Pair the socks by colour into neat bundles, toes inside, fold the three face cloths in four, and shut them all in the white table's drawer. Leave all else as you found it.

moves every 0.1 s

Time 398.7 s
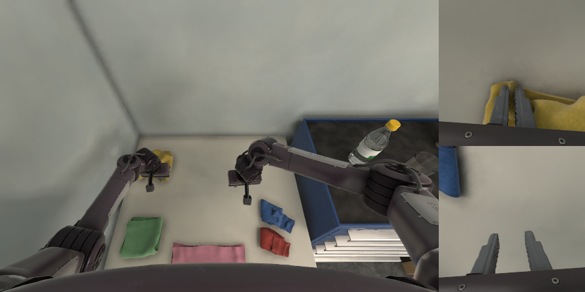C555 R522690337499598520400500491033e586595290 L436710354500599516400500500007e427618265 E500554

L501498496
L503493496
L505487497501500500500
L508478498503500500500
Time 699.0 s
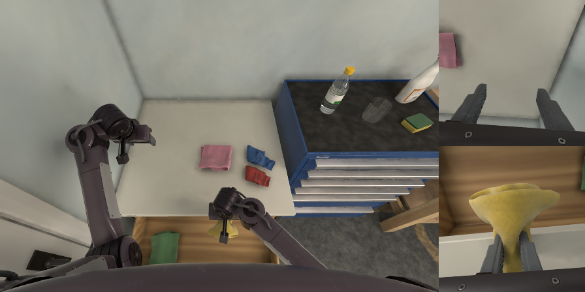C555 R507697305500600509400500500019e569626237 L433648358500593537400500500066e447622261 E500554

R508504474
R507507478
R506515481499500500500
R505524482
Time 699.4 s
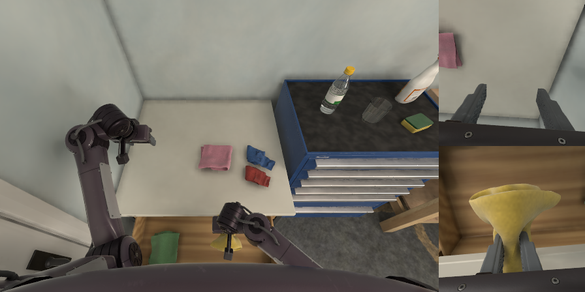C555 R510701295500600508400500500019e575624233 L433648358500593537400500500066e447622261 E500554

R505531484498500500500
R505534487e501499508
R503534491499500500500
R503531495
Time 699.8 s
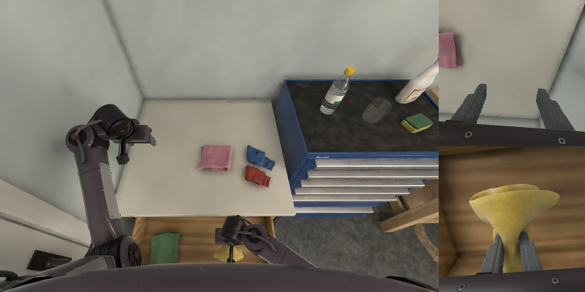C555 R512716290501600506400501500019e576624236 L433649358500593537400500500066e447622261 E500554

R501528497
R500526499
R500525499
R500525499
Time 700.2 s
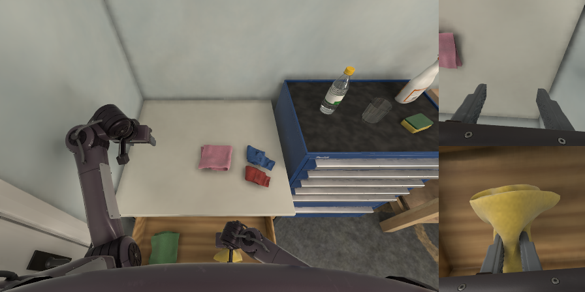C555 R512728289501600505400501500019e572625239 L433649358500593537400500500066e447622261 E500554

R500524500
R501523500
R501523500
R500521500
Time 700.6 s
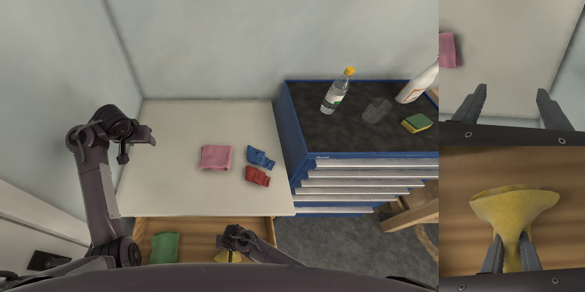C555 R512739289501600505400501500019e565626243 L433649358500593537400500500066e447622261 E500554

R500512500
hold
hold
hold
hold
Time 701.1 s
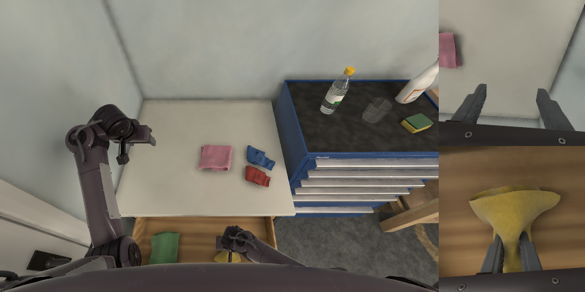C555 R512743290500600506400500500019e563626245 L433649358500593537400500500066e447622261 E500554

hold
R505505500499500500500
R509509500
R510510500
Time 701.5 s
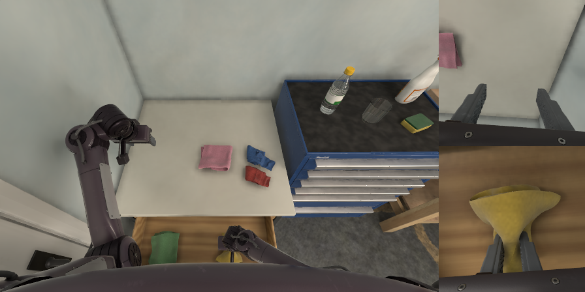C555 R514745290500600505400500500019e562626246 L433649358500593537400500500066e447622260 E500554

R511508499499500500500
R512506499
R513505500
R514504500
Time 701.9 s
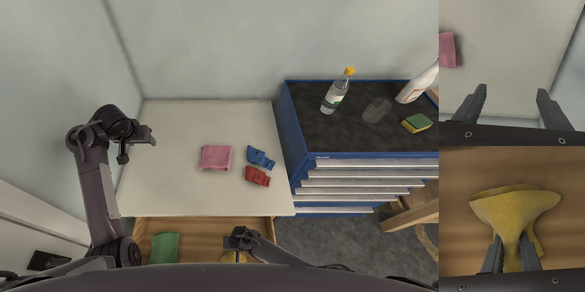C555 R519748290500600504400500500019e562626247 L433649358500593537400500500066e447622261 E500554

R514502500
R514501500
R515501500
R515501500
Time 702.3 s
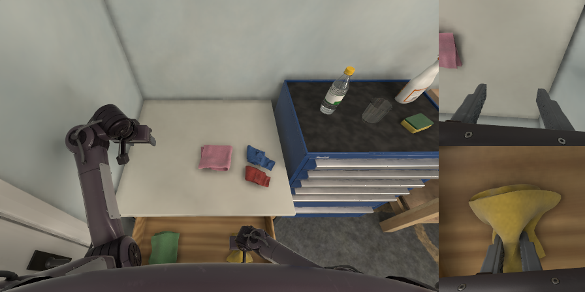C555 R526749290500600504400500500019e566625246 L433649358500593537400500500066e447622260 E500554

R514501500
R514502500
R514503500
R513506499
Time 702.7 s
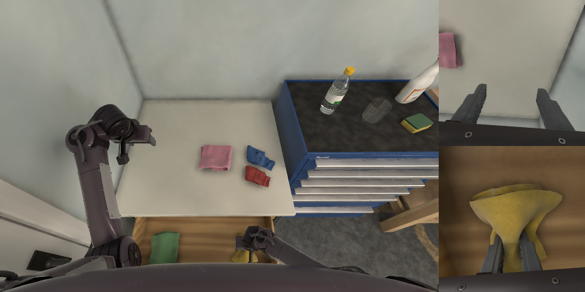C555 R531750291500600504400500500019e568625246 L433649358500593537400500500066e447622261 E500554

R511507499
R508505499
hold
hold
hold
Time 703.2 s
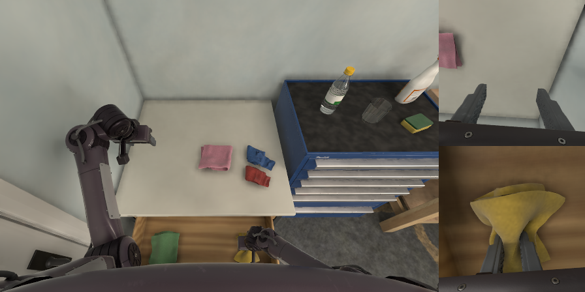C555 R533752291500600504400500499019e569625247 L433649358500593537400500500066e447622261 E500554

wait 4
R503502499500500499516
hold
hold
R503501499
R501500499
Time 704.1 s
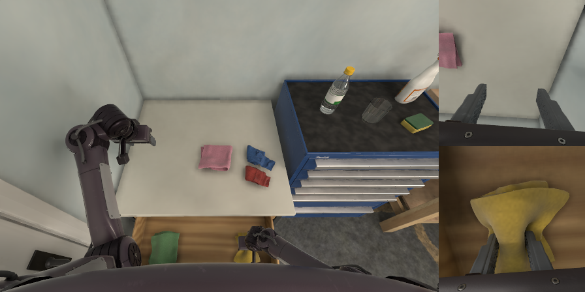C555 R534752291500600503400500499035e568625247 L433649358500593537400500500066e447622261 E500554

R501501499
R500502499500501500520
hold
hold
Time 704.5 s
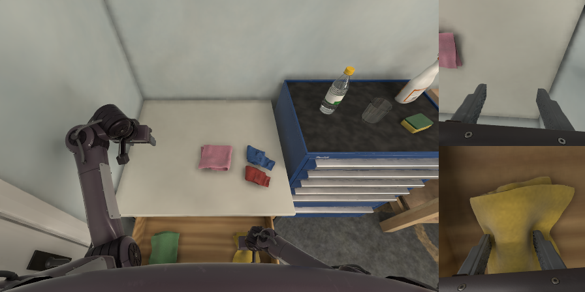C555 R534752291500600503400500500055e568625247 L433649358500593537400500500066e447622261 E500554

hold
R500501499500500500520
hold
hold
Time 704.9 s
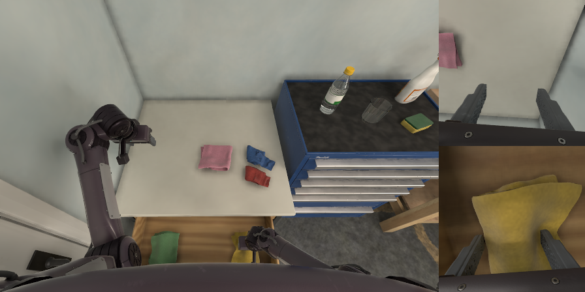C555 R534752291500600503400500500075e568625247 L433649358500593537400500500066e447622261 E500554

R499501499
R499501499500500499523
hold
hold
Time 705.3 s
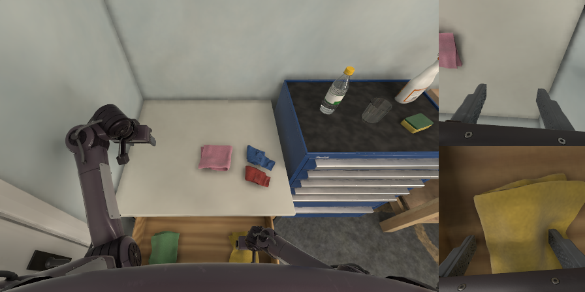C555 R534753291500600503400500500097e567625247 L433649358500593537400500500066e447622261 E500554

R499501499
hold
hold
R499492498
R498482498500500500495
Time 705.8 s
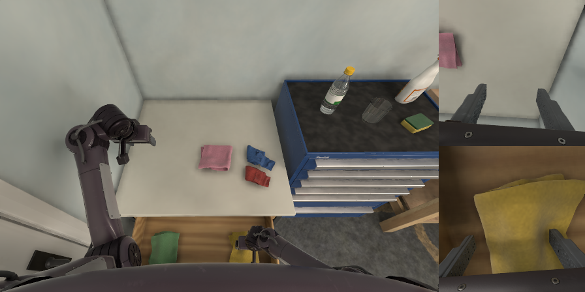C555 R534750291500600503400500500098e569625246 L433649358500593537400500500066e447622260 E500554

R498478498
R499477498501500500493
R499477497
R498478498500500500496
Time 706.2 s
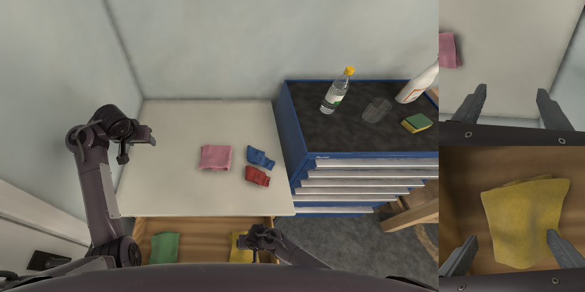C555 R533740290500600504400500500088e577624240 L433649358500593537400500500066e447622261 E500554

R498478499
R499479499
R500487498
hold
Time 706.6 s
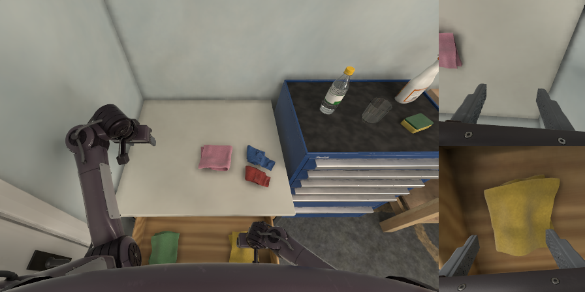C555 R533733290500600504400500500088e581623236 L433649358500593537400500500066e447622261 E500554

hold
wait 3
R499500499
hold
hold
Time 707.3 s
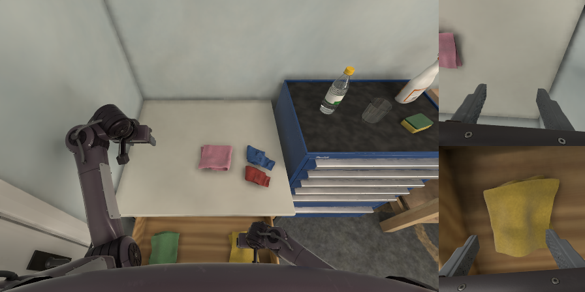C555 R532733290500600504400500500088e581623236 L433649358500593537400500500066e447622261 E500554

hold
R495507501500499500485
R490514502500499500471
R489516502
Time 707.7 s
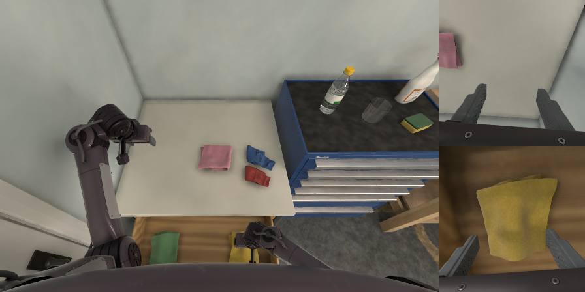C555 R530738291500600504400500499088e577624238 L433649358500593537400500500066e446622261 E500554

R490515501500500500460
R492514502500501500460
R494513501500500500460
R497511500
